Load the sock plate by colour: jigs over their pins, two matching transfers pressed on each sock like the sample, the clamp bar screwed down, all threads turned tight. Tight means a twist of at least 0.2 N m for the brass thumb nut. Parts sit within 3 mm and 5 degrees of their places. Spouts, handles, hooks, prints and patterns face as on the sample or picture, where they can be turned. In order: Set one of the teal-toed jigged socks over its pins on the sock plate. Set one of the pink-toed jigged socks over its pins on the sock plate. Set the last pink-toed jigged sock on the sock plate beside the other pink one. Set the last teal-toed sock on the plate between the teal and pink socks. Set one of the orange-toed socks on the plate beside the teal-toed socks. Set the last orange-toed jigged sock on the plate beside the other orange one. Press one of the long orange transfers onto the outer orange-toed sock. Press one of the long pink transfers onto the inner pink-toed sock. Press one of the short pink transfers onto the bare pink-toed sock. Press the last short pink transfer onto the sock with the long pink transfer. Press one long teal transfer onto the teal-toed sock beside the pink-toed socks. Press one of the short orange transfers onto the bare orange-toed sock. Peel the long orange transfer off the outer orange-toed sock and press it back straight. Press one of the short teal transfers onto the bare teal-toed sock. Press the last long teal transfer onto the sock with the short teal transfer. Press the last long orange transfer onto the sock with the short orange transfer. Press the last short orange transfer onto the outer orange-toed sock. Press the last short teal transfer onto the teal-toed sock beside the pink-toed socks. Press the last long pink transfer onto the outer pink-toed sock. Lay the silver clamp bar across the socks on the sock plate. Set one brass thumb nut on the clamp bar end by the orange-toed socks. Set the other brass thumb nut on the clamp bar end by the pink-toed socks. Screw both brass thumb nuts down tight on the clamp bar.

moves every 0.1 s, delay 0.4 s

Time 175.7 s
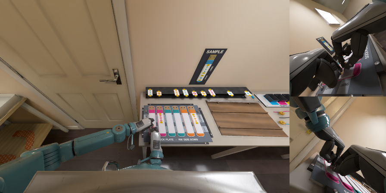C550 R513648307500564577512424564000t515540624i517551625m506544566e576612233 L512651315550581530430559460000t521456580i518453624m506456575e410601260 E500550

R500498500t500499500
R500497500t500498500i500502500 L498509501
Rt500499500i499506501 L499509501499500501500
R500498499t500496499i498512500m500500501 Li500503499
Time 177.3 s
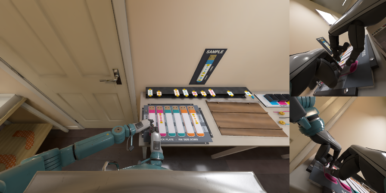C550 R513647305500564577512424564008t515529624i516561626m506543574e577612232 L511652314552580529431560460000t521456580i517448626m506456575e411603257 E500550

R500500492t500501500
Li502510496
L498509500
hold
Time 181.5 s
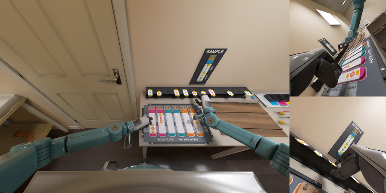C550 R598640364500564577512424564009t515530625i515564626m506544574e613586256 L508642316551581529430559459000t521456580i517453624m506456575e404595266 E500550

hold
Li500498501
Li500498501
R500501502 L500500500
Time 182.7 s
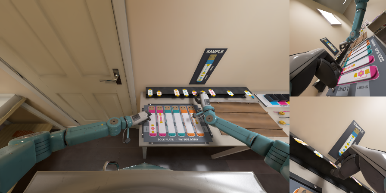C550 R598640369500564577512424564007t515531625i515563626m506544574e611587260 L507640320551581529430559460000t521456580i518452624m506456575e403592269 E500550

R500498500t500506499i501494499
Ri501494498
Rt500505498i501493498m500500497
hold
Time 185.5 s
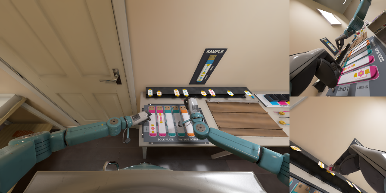C550 R566629346500564577512424564000t515541624i517552626m506544566e614588250 L507640320551581529430559460000t521456580i518452624m506456575e403592269 E500550

R456507464 L501500500
R458508464 L505500501499500502500
R463509465t502505498 L511501503497500504500
R474515470 L520503506495500508500
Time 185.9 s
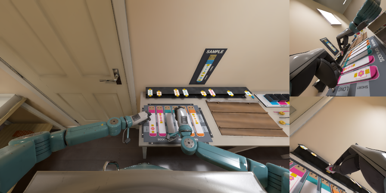C550 R547632330500564577512424564000t515541624i517552626m506544566e607596245 L507640320551581529430559460000t521456580i518452624m506456575e403592269 E500550

R485520475 L527506507493500513500
R494521483 L526506507493500513500
R498520488e495502497 L519505506494500511500
R500516492 L510503503
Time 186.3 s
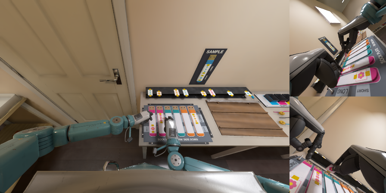C550 R531635315500564577512424564000t515541624i517552626m506544566e596604239 L510640321548584527428555458000t521456580i518452624m506456575e405590274 E500550

R500512494 L504500501499500502500
R500508497
R500504498
L500500500
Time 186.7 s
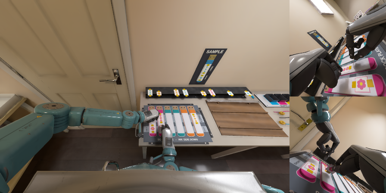C550 R528644308500564577512424564000t516541624i517552626m506544566e591607235 L519643323533592519420539454000t521456580i518452624m506456575e417579291 E500550

hold
hold
L503502497501500498500
R500501501 L506503492503500495500e499518488
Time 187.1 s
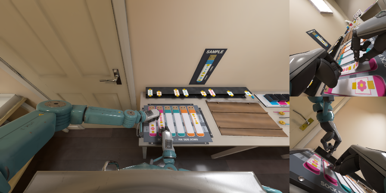C550 R528647307500564577512424564000t516541624i517552626m506544566e590607235 L520643323533593519420538454000t521456580i518452624m506456575e419577293 E500550

R500502500 L511505486505500491500e497533474
R500503500 L513506483507500488500e499544460
R500504499 L512508484507500488500e502544454
R499504498 L509510488506500491500e505537457
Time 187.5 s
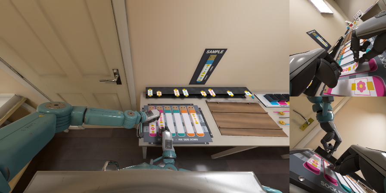C550 R528647307500564577512424564000t516541624i517552626m506544566e590607234 L520644322535592520421540454000t521456580i518452624m506456575e419578292 E500550

R500503499 L506510493504500495500e506526468
L502510497e506515480
L500509500501499499500e505509487
L500509500
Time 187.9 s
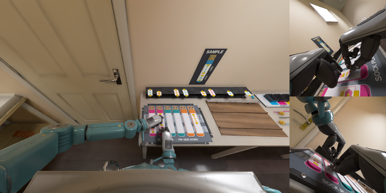C550 R528648307500564577512424564000t516541624i517552626m506544566e589608235 L526646316549582528428557459000t521456580i518452624m506456575e420597274 E500550

L499510499
Rt500504499i500495498 L497510499
Rt500501500i500498500 L497509499
Rt500499500i500501500 L497509499
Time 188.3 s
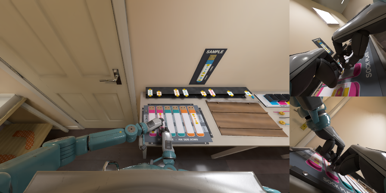C550 R528649307500564577512424564000t516541624i517552626m506544566e589608235 L527650315551581530430559460000t521456580i518452624m506456575e422602267 E500550

R500498500i500502500 L497509500499500501500i500503499
R500497500t500498499i500503500
Rt501499499i500505500 Li500505498
R500498499t501496500i499512501m500500501 Li500506498
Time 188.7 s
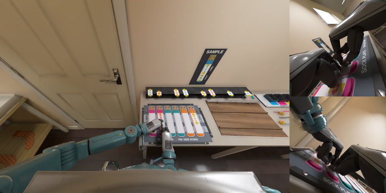C550 R528649307500564577512424564000t515540624i516552626m506544566e590608235 L526652315551580530431560460000t521456580i517449625m506456575e423604264 E500550

R500497497t500494499i498514501m500500504
Rt500494500i499509500m500500506 Li500505498
R499499496t499496499i499502499m500500502 Li501506498
R499499495m500500502
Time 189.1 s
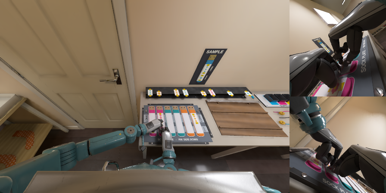C550 R528648307500564577512424564000t515536624i517551626m506544566e590608235 L526652315552580530431560460000t521456580i516448626m506456575e422604264 E500550

R499499494m500500502
R499498494 Li501507498
R499498493t500501500m500500502
R500499493 Li501508497
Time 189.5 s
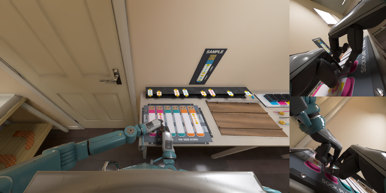C550 R528647306500564577512424563008t515529624i516561626m506544571e590607234 L526652314552580529431560460000t521456580i516448626m506456575e422604263 E500550

R501499493t500502500m500500501 Li502511496
R500499493t500503500
R500499491t500503500 Li502510497
R500499490 Li502510496
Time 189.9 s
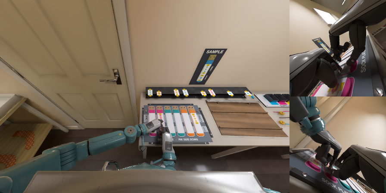C550 R528647304500564577512424564008t515529624i515561625m506543573e590607234 L526652315552580530431560460000t521456580i517449626m506456575e422604263 E500550

R500500493 Li502512496
Li501510496
R500500500
Li501510496
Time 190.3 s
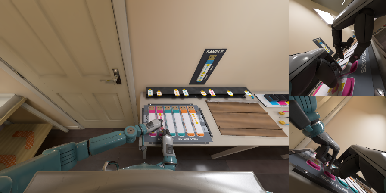C550 R528647301500564577512424564005t515532624i515561625m507543574e591607232 L526652315552580530431560460000t521456580i517450625m506456575e423604264 E500550

hold
Li502511496
Li502512495
hold
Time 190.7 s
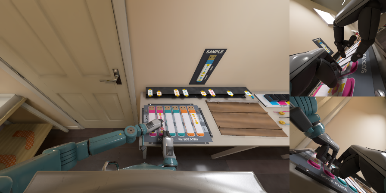C550 R528646299500564577512424564004t515533624i515561625m507543574e591607230 L526652315552580530431560460000t521456580i517451625m506456575e423604264 E500550

Rt500497500i500504500
L498507500
R501500501 L499504501i502512495
R502499501 L500500502
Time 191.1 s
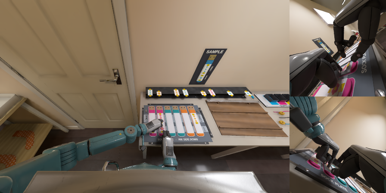C550 R528646299500564577512424564004t515533624i515561625m507543574e591607230 L526652315552580530431560460000t521456580i517451625m506456575e423604264 E500550

R502498500 L501496502i502512495
R502497500 L500497502
R503497500 L500500502i501504498
R503498500 L499505502i500499500
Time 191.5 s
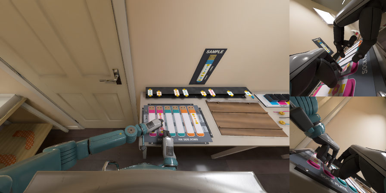C550 R528646299500564577512424564009t515530624i516564625m507544574e591607230 L527652315551580530431559460000t521456580i517453624m506456575e422604264 E500550

R503498500 L498507500i499495502
R502498500
R502498500 L500504500i498494503
R503499501 L502500499
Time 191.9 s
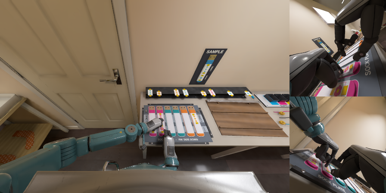C550 R530645299500564577512424564009t515530624i516564625m507544574e593606230 L527651316551581530430559459000t521456580i519461621m506456575e422602267 E500550

R504498501 L502496496i499496502
R503498500 L502496490i499497501
R502498499 L500499487
R502498500500499501500 L499505489
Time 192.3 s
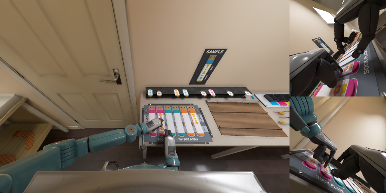C550 R530644299500564577512424564009t515530624i516564625m507544574e594606230 L526651315551581529430559459000t521456580i518456623m506456575e422603266 E500550

R502498500 L499507495i500499500
R503498500 L500504498
R503498500 L500499498
R503498500 L501496495i500498501
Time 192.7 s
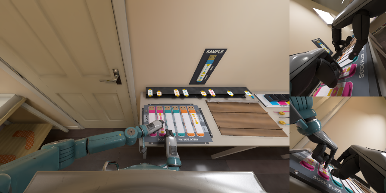C550 R532643299500564577512424564009t515530624i516564625m507544574e595605230 L527651311551581529430559459000t521456580i517453624m506456575e421602266 E500550

R502497500 L501495491i500499500
R502497500 L500498488e496499499
R502498500 L499503488e498502495
R503498500 L499507493
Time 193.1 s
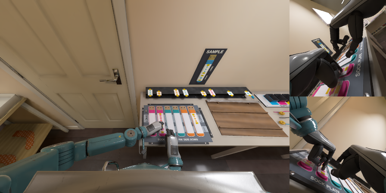C550 R533642299499564577512424564009t515530624i516564625m507544574e596604230 L527651310551581530430559459000t521456580i518454624m506456575e421603264 E500550

R503498500 L499508497i500498501
R503498500 L499504499
R502498500e504498504 L499501500i499498501
R502498501 L499495502
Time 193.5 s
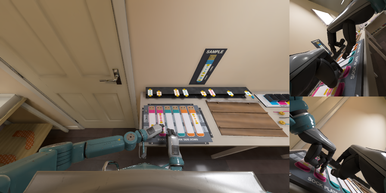C550 R534641299499564577512424564009t515530624i516564625m507544574e597604230 L527651305551581529430559459000t521456580i518455624m506456575e419603264 E500550

R502498502 L496489506
R499498509 L485486514
R495498519 L472488523
R488499534 L462490530i500499500
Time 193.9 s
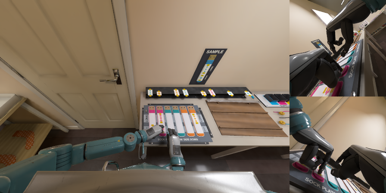C550 R535640299499564577512424564009t515530624i516564625m507544574e599603231 L526651305551581529430559459000t521456580i517453624m506456575e419603263 E500550

R482500546 L457492534
R480500552 L455493535
R480500553e476506533 L455493536i500498501
R480501554 L455492536i500498501
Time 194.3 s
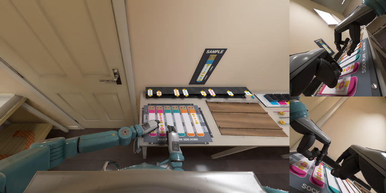C550 R533640305499564577512424564009t515530624i516564625m507544574e598603232 L518646312551581530430559459000t521456580i517453624m506456575e413599267 E500550

R479500555 L455492535
R479500554499499500500 L457493533
R479500553 L462494530e494496499
R480501552 L474496521e498499499
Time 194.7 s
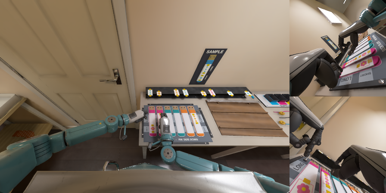C550 R524640330499564577512424564009t515530624i516564625m507544574e586607248 L497643329551581529430559459000t521456580i518453624m506456575e401592267 E500550

R482500549500500500500 L485499511e499499500
R486500537 L494499505e499499501
R491500523
R496500511
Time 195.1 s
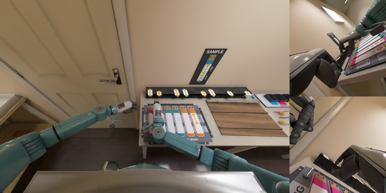C550 R516640349499564576511424564009t515530624i516564625m507544574e576607258 L482640340551581529430559459000t521456580i518452624m506456575e398590267 E500550

L500500499
hold
hold
hold
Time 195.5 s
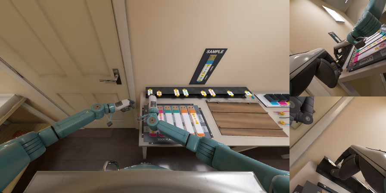C550 R511640364499564576511424564009t515530624i516564625m507544574e563604269 L480640342551581529430559459000t521456580i518452624m506456575e398590267 E500550

R500501503500499500500
R501501507500498500500
R501500511500498500500
R502500514500498500500t500502500i500497500
R500499513t500504500i500495500
R500499510t500504500i500495500
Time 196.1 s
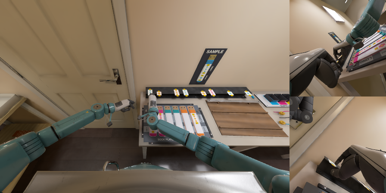C550 R511640364498564576511424564009t515530624i516564625m507544574e563604269 L480640342551581529430559459000t521456580i518452624m506456575e398590267 E500550

R500498505t500504500i500495500
Rt500504500i501495500
R500498500i501495500
Rt500504500i501494500
